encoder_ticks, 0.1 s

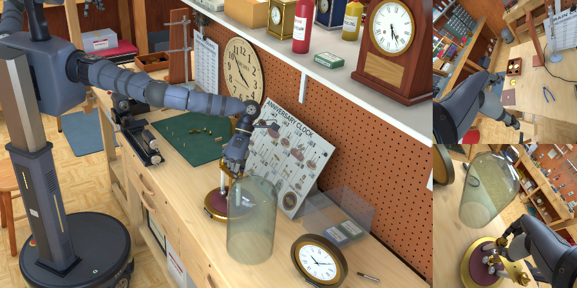R joints 82 103 -99 40 71 -98 116, 34 -851 178, 0 0 -100, -100 -1 0, 11, tips 15 28 124, 15 63 125, 6 45 63, -10 43 56, -22 42 51. L joints 110 43 -72 101 79 -98 56, 541 175 456, 0 0 -100, -100 0 0, 96, tips 15 12 123, 21 -106 124, 4 -106 125, -13 -107 122, -28 -104 102. Torso joints 713. Base. Camera -1114 -1381 1111, 74 40 -54, 48 -88 0
2983,3216,925,2507,2852,938,3372,11,15,28,124,15,63,125,6,45,63,-10,43,56,-22,42,51,3295,2532,1227,3199,2942,932,2684,96,15,12,123,21,-106,124,4,-106,125,-13,-107,122,-28,-104,102,713,0,0,2048

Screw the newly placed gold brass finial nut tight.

2983,3218,926,2511,2851,939,3371,0,16,33,123,16,60,124,6,45,64,-10,43,57,-21,42,51,3296,2532,1227,3199,2942,932,2684,96,15,12,123,21,-106,124,4,-106,125,-13,-107,122,-28,-104,102,713,0,0,2048
